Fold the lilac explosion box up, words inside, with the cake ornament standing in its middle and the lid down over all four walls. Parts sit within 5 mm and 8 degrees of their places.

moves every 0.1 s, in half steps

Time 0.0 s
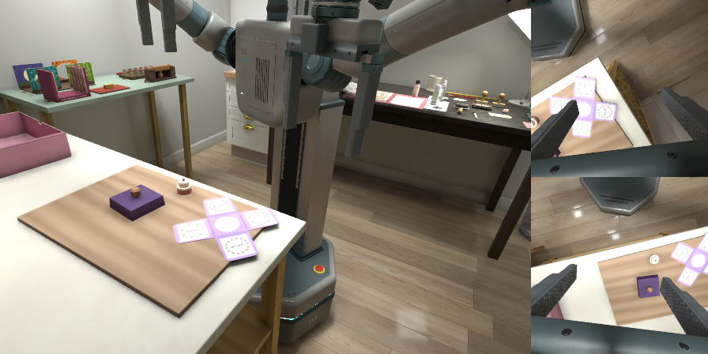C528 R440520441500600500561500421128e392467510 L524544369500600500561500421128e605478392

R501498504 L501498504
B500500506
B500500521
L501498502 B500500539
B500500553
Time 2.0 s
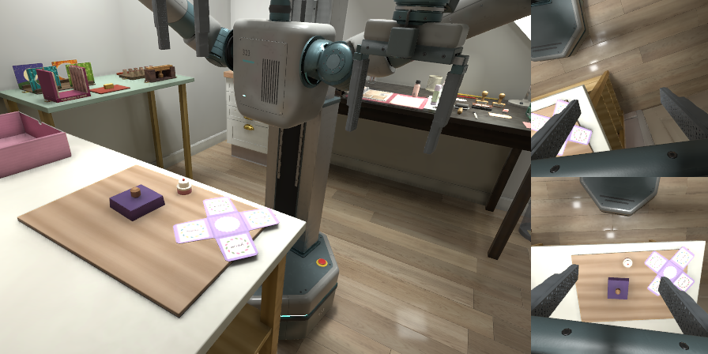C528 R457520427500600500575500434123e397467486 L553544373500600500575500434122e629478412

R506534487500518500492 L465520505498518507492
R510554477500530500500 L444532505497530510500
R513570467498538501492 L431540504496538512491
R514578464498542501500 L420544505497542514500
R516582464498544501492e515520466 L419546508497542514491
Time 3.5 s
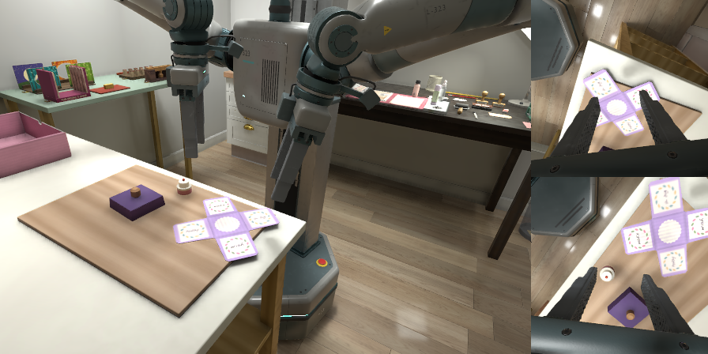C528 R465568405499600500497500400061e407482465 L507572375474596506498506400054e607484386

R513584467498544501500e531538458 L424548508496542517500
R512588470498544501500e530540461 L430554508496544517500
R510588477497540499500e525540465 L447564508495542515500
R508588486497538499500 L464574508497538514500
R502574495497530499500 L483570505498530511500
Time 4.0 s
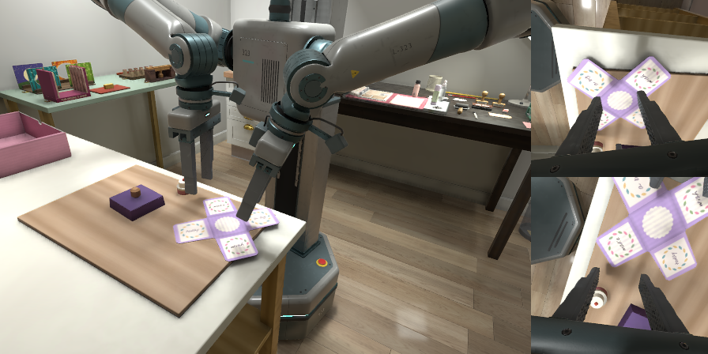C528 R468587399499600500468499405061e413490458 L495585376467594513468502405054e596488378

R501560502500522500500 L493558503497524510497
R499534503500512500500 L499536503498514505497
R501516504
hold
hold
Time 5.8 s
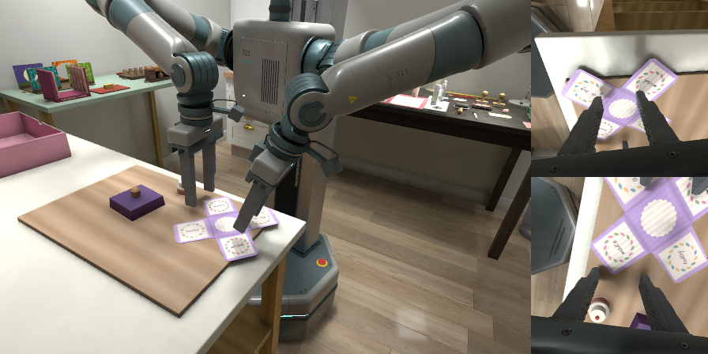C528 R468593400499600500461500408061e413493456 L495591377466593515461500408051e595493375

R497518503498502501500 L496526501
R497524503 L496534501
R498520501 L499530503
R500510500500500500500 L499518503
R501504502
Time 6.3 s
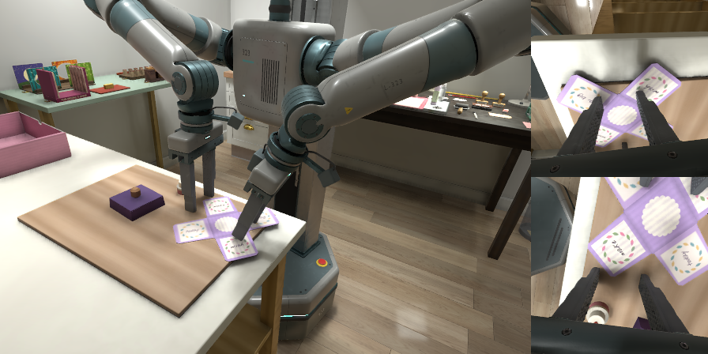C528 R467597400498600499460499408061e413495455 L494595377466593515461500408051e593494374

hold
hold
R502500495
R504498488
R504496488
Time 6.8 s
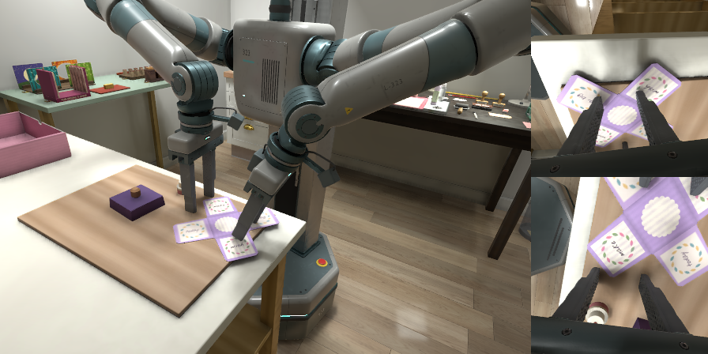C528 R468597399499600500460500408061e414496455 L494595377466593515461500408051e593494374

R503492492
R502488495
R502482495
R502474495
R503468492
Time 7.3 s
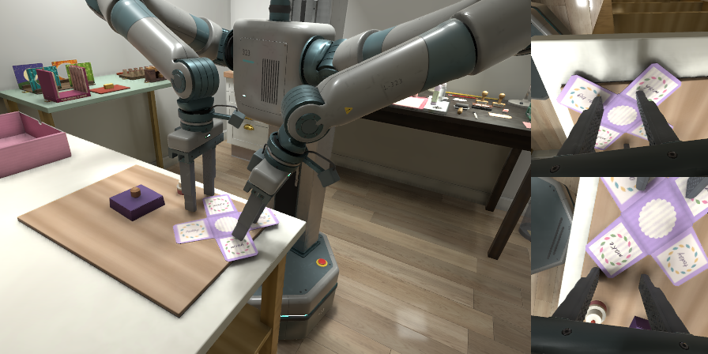C528 R468595398498600501461500408061e414495455 L494595376466593514461500408051e592494374

R505460490
R507456484
R510450477
R512450470
R516452459495500498500
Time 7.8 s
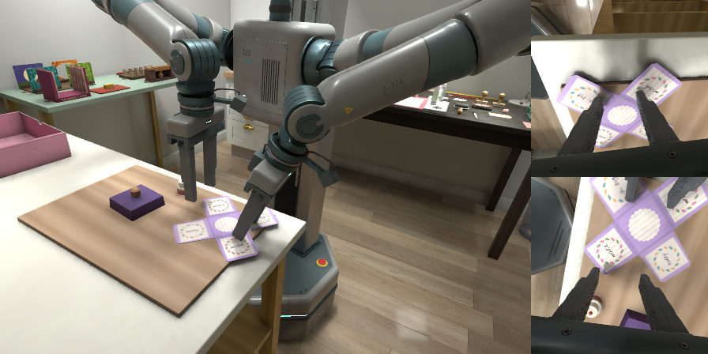C528 R469586394498600500460499408061e416492455 L494595376466593515461500408051e593494374

R521458449490500495500e525490492
R525470437480500493500
R527486427472500489500
R528506424467500487500
R529524426464500486500
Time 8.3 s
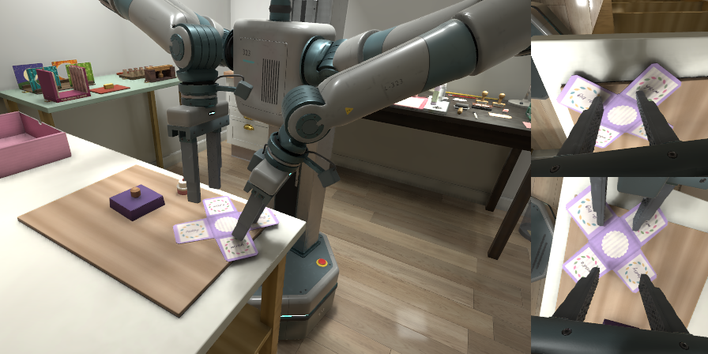C528 R474581381504599487460489409061e419491454 L494595376466593515461500408051e593494374

R525540437465500488500
R521552449470500488500
R514554464477500492500
R508544477
R505528490
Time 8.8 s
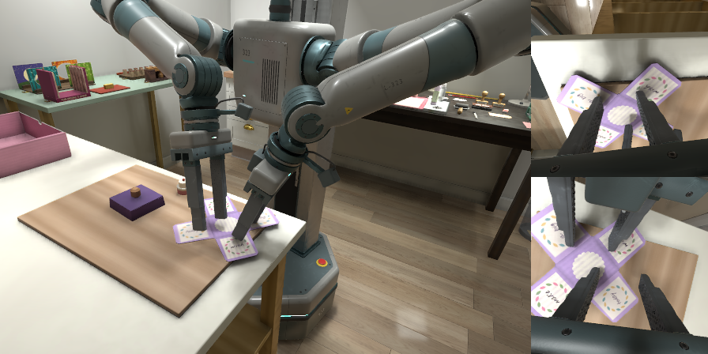C528 R478591371511594468459475412061e418498452 L494595376466593515461500408051e593494374

hold
hold
R499500503
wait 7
R499496503
R497484508
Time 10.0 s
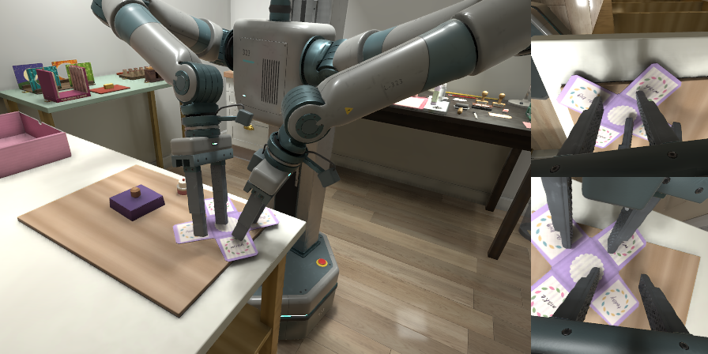C528 R479592370511594468459475413061e418499452 L494595376466593515461500408051e593494374

R494470517502500499500
R488454530512500504500
R483446543523500508500
R479452557533500513500
R478464564535500512500
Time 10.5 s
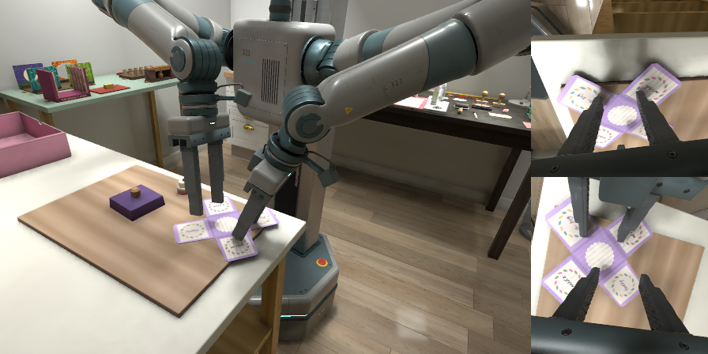C528 R476583378506598480459484410061e418494453 L494595376466593515461500408051e593494374

R477480563530500512500
R478490554525500509500
R487498537517500506500
hold
hold
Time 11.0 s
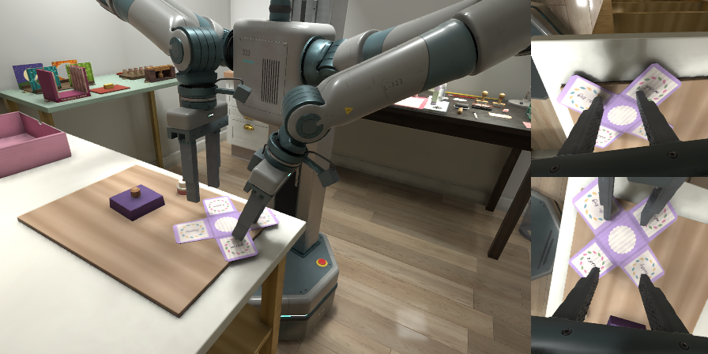C528 R473582386501600494460495408061e419492454 L494595376466593515461500408051e593494374

R499500503501500502500
hold
hold
R494506513
R489516526503500501500e491498506
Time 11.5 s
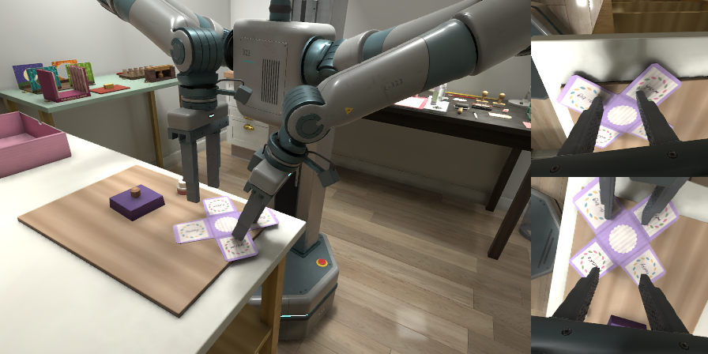C528 R472582387501600494460495408061e419492453 L494595376466593515461500408051e593494374

R481532544505500502500
R475542557508500503500
R475550563508498503500
R476552559507500502500
R486548540
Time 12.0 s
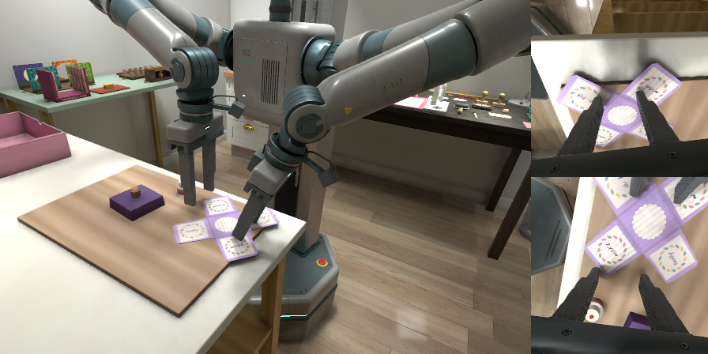C528 R468592398499600498461498408061e414492456 L494595376466593515461500408051e593494374

R492540523503500501500
R497528510
R499518503
hold
R500502500
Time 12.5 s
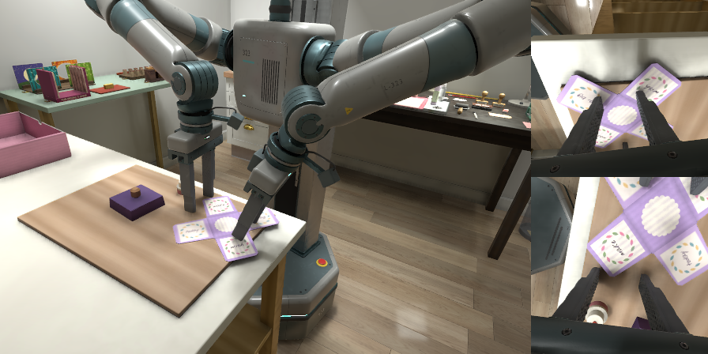C528 R467597399498600499461499408061e413495455 L494595376466593515461500408051e593494374

R502500493
R506500487500500500500
R505498485
R505494492
R504488494
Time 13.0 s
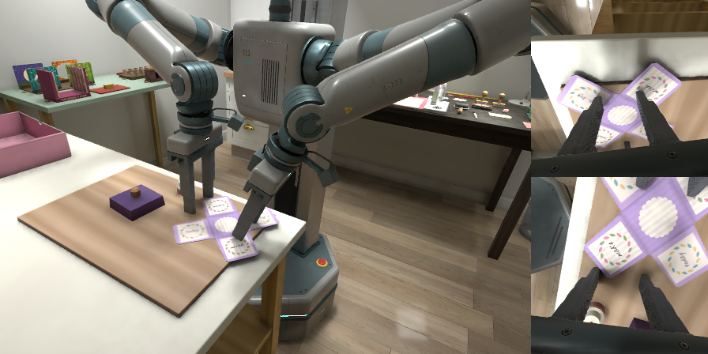C528 R467596398498600501461500408061e414496454 L494595376466593514461500408051e593494374

R505482496
R504476494
R506470493
R506462489
R509456484
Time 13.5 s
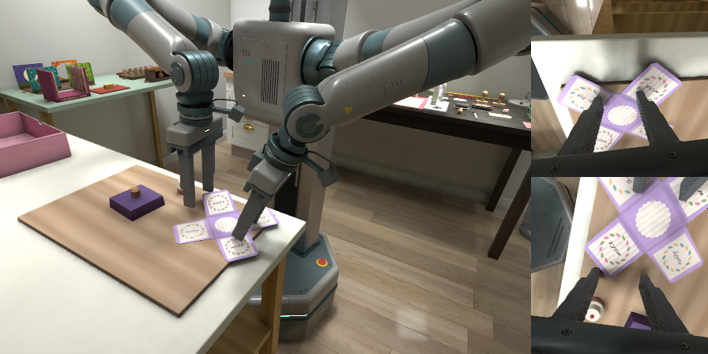C528 R468591397498600500461500408061e415494455 L494595376466593514461500408051e593494374

R512452476
R515450468
R520452458494502496500
R521456449490502495500e523488493
R525470437480500493500
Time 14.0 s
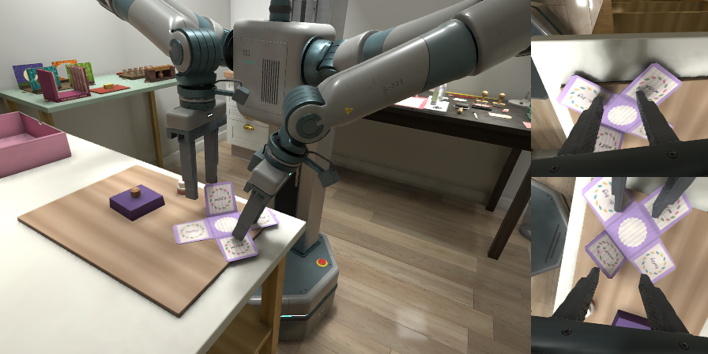C528 R471582389500600497461497408061e418491454 L494595376466593515461500408051e593494374

R528486429472500489500
R530506424467500487500
R529522426464500486500
R524540435464500486500
R521554449467500487500
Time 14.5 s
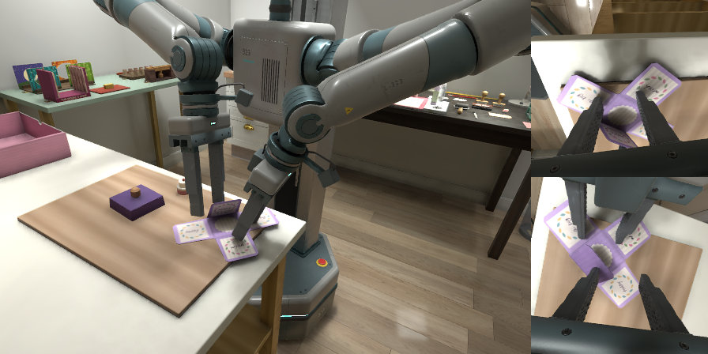C528 R477585374508596475460480411061e419494453 L494595376466593515461500408051e592494374

R514554464477500492500
R509544479
R505528490
hold
hold
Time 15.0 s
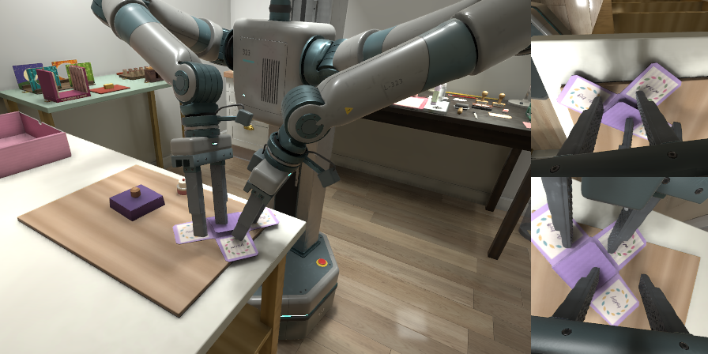C528 R479592370511594468459475412061e418499451 L494595376466593515461500408051e592494374

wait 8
R499498503
R497486508
R493472516500500500500
R488454530510500505500
R483446545523500508500
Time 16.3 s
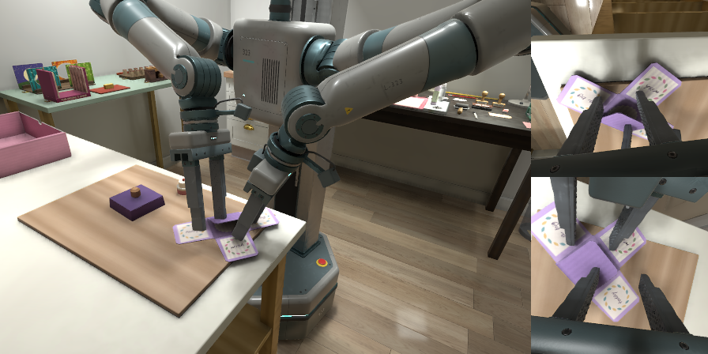C528 R478589372511594469459476412061e417497453 L494595376466593515461500408051e592494374

R479450557533500513500
R477464563536500514500
R479480562530500512500
R481492555525500509500e513490499
R485498538517500506500
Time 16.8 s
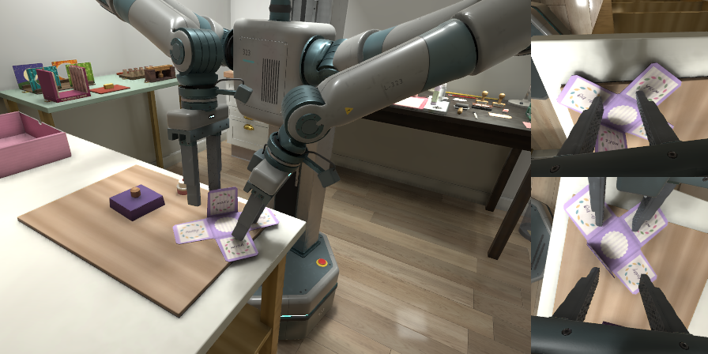C528 R473582383502599490460492409061e419492454 L494595376466593515461500408051e592494374

hold
hold
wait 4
R500500500
hold
hold
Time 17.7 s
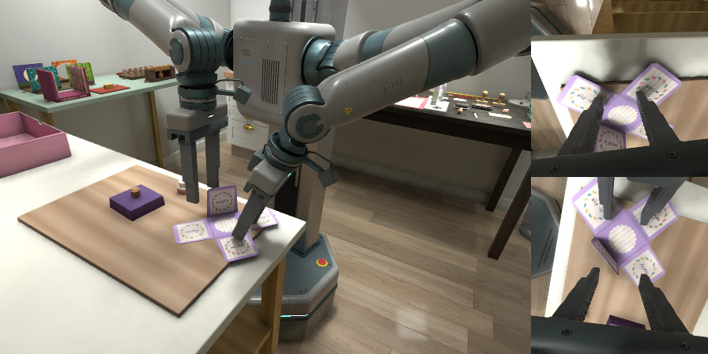C528 R472582386501600494460495408061e420491453 L494595376466593515461500408051e593494374

hold
R489506498
R476516492503500501500
R455530483505500502500
R442542478510500503500
R437550475510498503500
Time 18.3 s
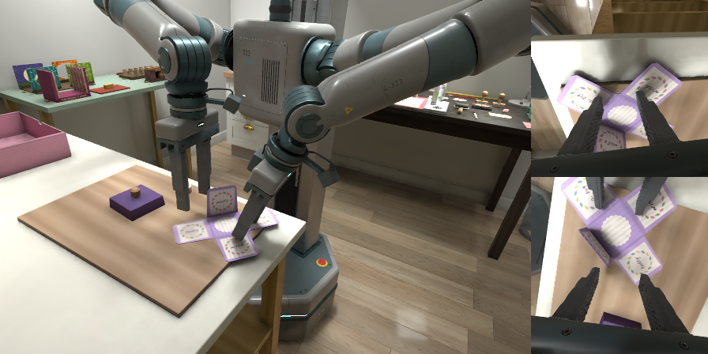C528 R467586383500600497461497408061e419496452 L494595376466593515461500408051e593494374

R442554478510498503500
R460548486
R480540493
R493526498
R499518503
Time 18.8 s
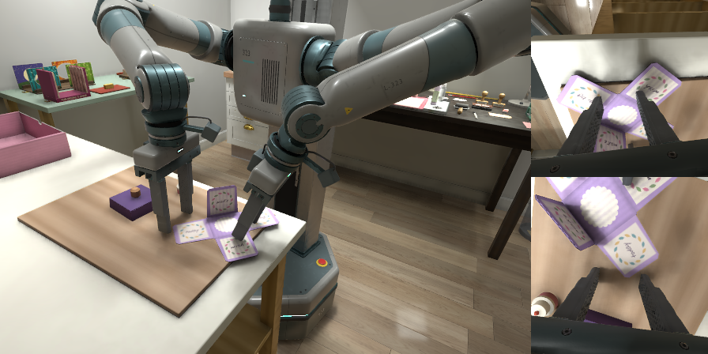C528 R459596380499600501461501408061e418504450 L494595376466593515461500408051e593494374

hold
hold
R507500506
R514500508
R514498508
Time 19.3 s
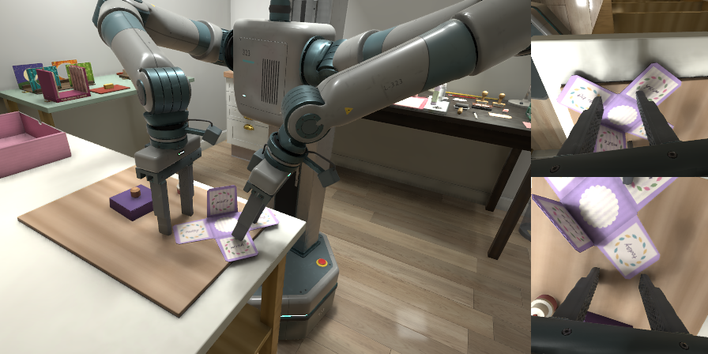C528 R459597380499600501461500408061e418504450 L494595376466593515461500408051e593494374

R511494506
R508490505
R508482505
R508476505
R511468506
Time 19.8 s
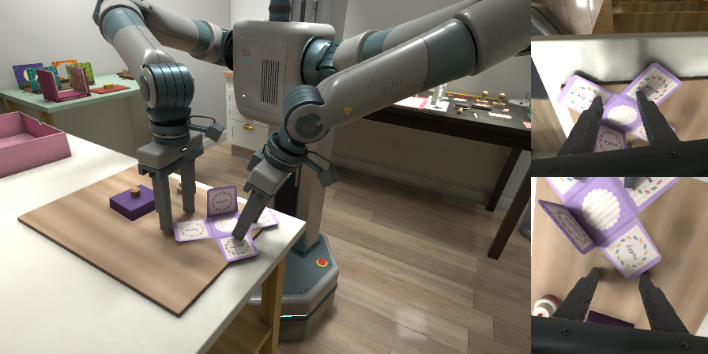C528 R460595380498600501461500408061e419503450 L494595376466593515461500408051e593494374

R514462508
R519458510
R526454511
R534452517
R547452520502498493500e515474500
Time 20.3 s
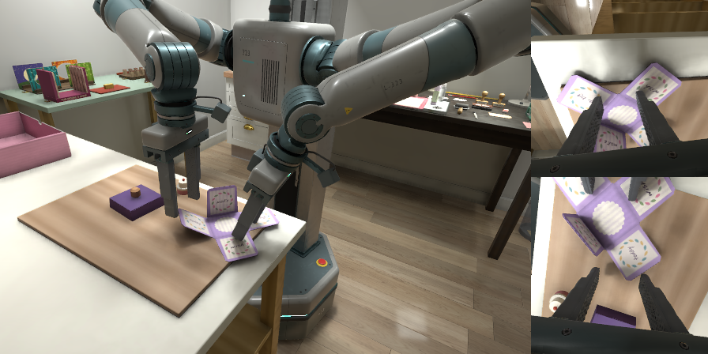C528 R464586382498600501461500408061e420498451 L494595376466593515461500408051e593494374

R554456524504500488500 L501512504500500500500
R565470528507500480500
R573486532511500474500
R577508532514500469500
R574524531514500464500
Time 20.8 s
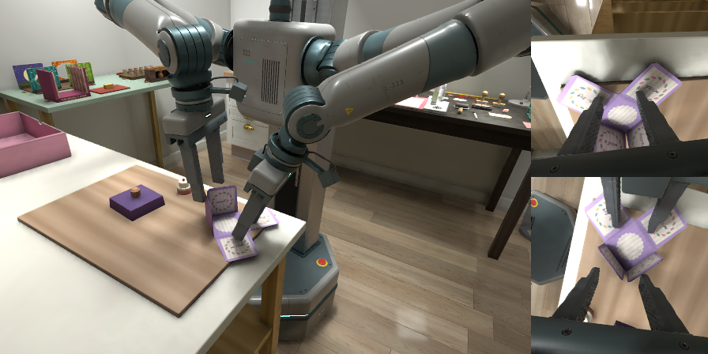C528 R477581387511599506462510408061e420497451 L494595376465593515461500408051e593494374

R565542528514500464500
R552552523513500467500
R536554516
R523544510504500488500
R513528506
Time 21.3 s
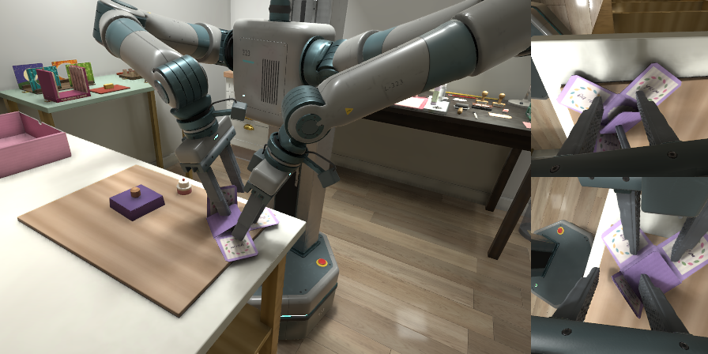C528 R487591391530594514465524409061e417511449 L494595376465593515461500408051e593494374

hold
hold
hold
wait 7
R499498503
R494486500
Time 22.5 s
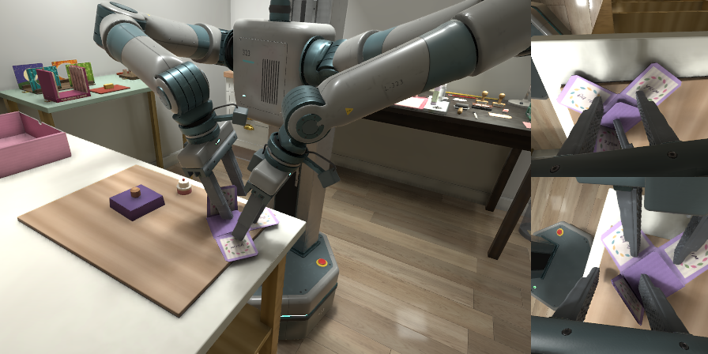C528 R488592392531594513465524409061e417512449 L494595376465593515461500408051e593494374

R486472497501500502500
R470456490496500512500
R457448484492500523500e518434508
R444452479487500533500e526426507
R437462477486500536500e526432507
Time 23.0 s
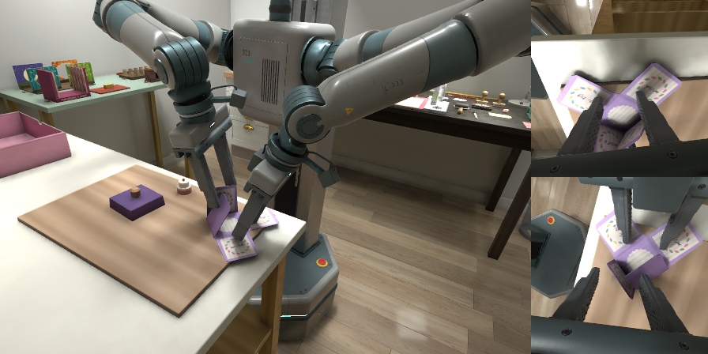C528 R481584389519598509463516409061e418503450 L494595376465593515461500408051e593494374

R438478479488500530500e523452504
R445490481491500525500e518470502
R465498488493500516500
hold
hold
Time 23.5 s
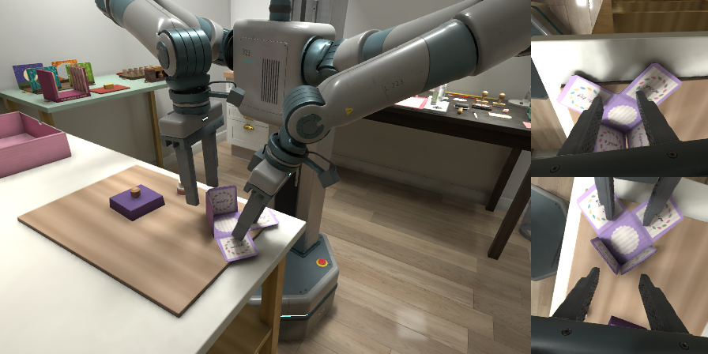C528 R472582385505600503461505408061e421496451 L494595376465593515461500408051e593494374

hold
hold
R499486503 L501500504
R501472502499500498460 L501490504
R502458499494500490460 L501478504
R506452500488500481460 L503470501499500498503
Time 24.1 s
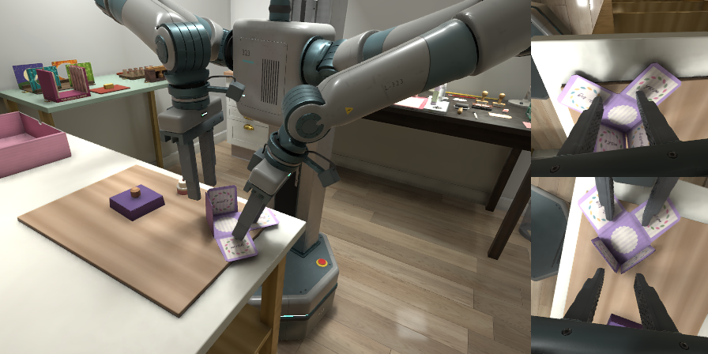C528 R472579385506600503461505408031e420494452 L494595376466593515461500408051e593494374

R510464498483502474484 L507474491494500491500
R516480498482502471500 L514488475490500480503
R521498494481502467500 L523498459486500469500
R525502492479500463500 L529502448485500461500
R524502495480500465500 L533502442483500457500
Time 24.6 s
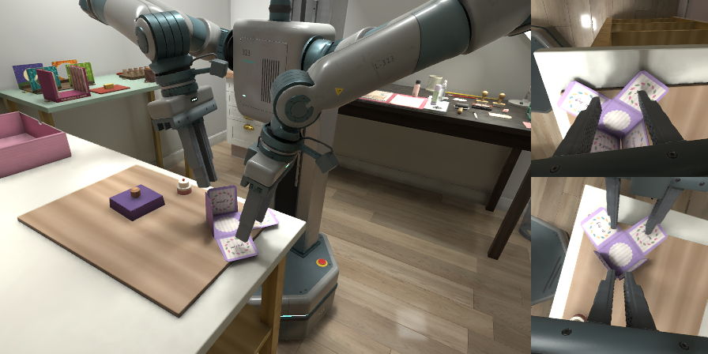C528 R476575384527596490461501408015e407497458 L498592371479597509460500408057e586486374

R520500496484500470500 L532504445483500457500
R513506499488500481500 L526514458485500467500
R507514502494500490500 L517524472489500478503
R503518501 L509526486
R501518502 L505518496
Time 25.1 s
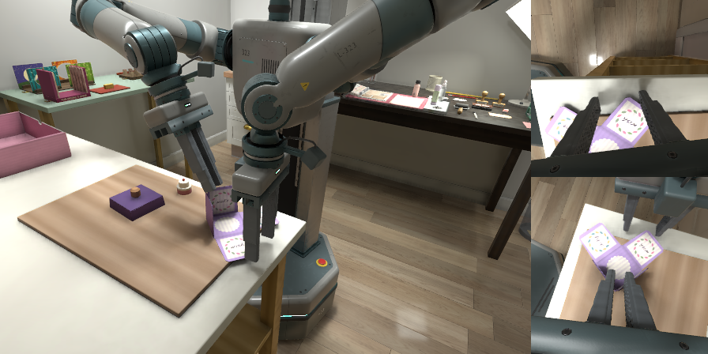C528 R478577383540590483461499408015e400504461 L502596362501600501461501408060e572480373

R501518502 L503510501
R499518503
L499500503
R499518503
hold
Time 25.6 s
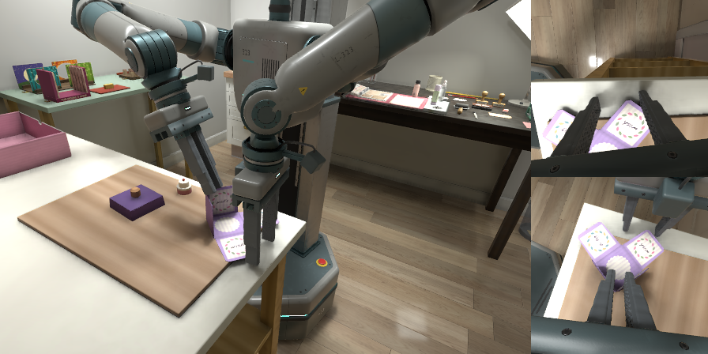C528 R478578383540590482461499408014e399505461 L503597362501600500461501408060e571481373

hold
hold
hold
L499500498
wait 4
L497498508
L497496514
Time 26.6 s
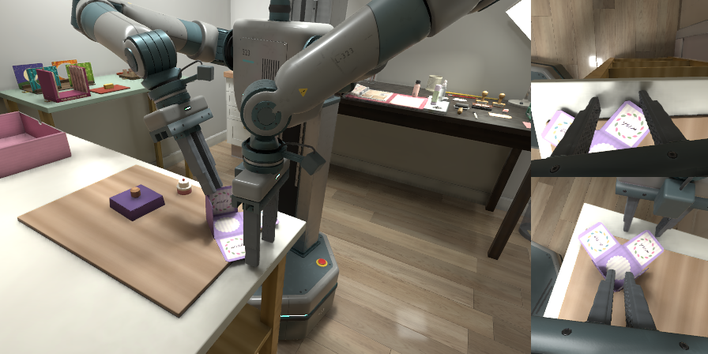C528 R478578383541590482461499408014e399505461 L502597362501600500461501408060e571481373

L495494515
L497492510
L497488510502500499500
L497482508
L497476510
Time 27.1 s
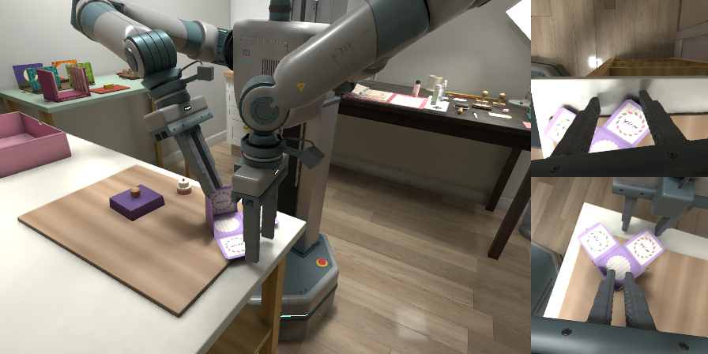C528 R478578383540590482461499408014e399505461 L502595363502600500462500408060e570479373

L495470510
L494462513
R501518504 L492458518
L489454526
L486452536
